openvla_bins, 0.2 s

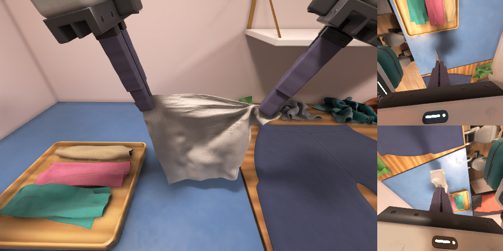R 136 -34 262, -33 65 68, -50 50 -71, 3. L -75 -42 271, 20 70 68, 2 -70 72, 2. Base. Head 8 36. Camera 406, 0 -81 -59

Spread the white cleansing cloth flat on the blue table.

137 144 119 127 114 111 7 138 140 114 122 122 134 6 128 128 128 128 128
